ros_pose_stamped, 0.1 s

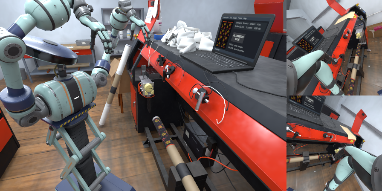R 309 52 1474, 0 0 -100, 100 0 0, 96, tips 15 -12 123, 21 106 124, 4 106 125, -13 107 122. L 281 412 1467, 1 1 -100, -100 -3 -1, 96, tips 15 12 123, 21 -106 124, 4 -106 125, -13 -107 122. Camera 842 -458 1620, -46 75 -47, 85 52 0
right_pose: {position: {x: 0.3093, y: 0.0520, z: 1.4744}, orientation: {x: 0.707, y: 0.707, z: 0.000, w: 0.001}}
right_gripper: {position: 0.0960}
right_thumb: {thumb_x: 0.0149, thumb_y: -0.0120, thumb_z: 0.1231}
right_index: {index_x: 0.0211, index_y: 0.1056, index_z: 0.1242}
right_middle: {middle_x: 0.0039, middle_y: 0.1063, middle_z: 0.1253}
right_ring: {ring_x: -0.0126, ring_y: 0.1067, ring_z: 0.1216}
left_pose: {position: {x: 0.2810, y: 0.4118, z: 1.4666}, orientation: {x: -0.718, y: 0.696, z: -0.001, w: 0.007}}
left_gripper: {position: 0.0960}
left_thumb: {thumb_x: 0.0150, thumb_y: 0.0120, thumb_z: 0.1231}
left_index: {index_x: 0.0211, index_y: -0.1056, index_z: 0.1242}
left_middle: {middle_x: 0.0040, middle_y: -0.1062, middle_z: 0.1253}
left_ring: {ring_x: -0.0126, ring_y: -0.1069, ring_z: 0.1215}

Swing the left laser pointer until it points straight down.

right_pose: {position: {x: 0.3093, y: 0.0523, z: 1.4743}, orientation: {x: 0.707, y: 0.707, z: 0.000, w: 0.001}}
left_pose: {position: {x: 0.2886, y: 0.4211, z: 1.4521}, orientation: {x: -0.753, y: 0.657, z: -0.009, w: 0.027}}
